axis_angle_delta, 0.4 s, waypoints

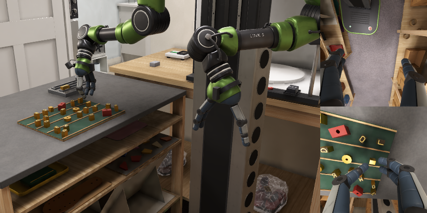R 146 -513 64, -6 -3 -100, -91 -42 6, 22, tips 0 -20 145, 12 19 147, -12 19 147. L 224 190 138, 0 0 -100, 0 100 0, 126, tips 0 75 145, 12 -74 147, -12 -74 147. Base. Camera 955 643 533, -69 -63 -36, -68 74 0

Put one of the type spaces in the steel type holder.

right position: 0.0 0.0 -1.8; rotation: -0.17 0.09 0.98 1.5; gripper: 2.2; thumb: 0.0 0.1 0.0; index: 0.0 -0.1 0.0; middle: 0.0 0.0 0.0
left position: 0.0 0.0 0.0
base: 0.0 0.0 0.0
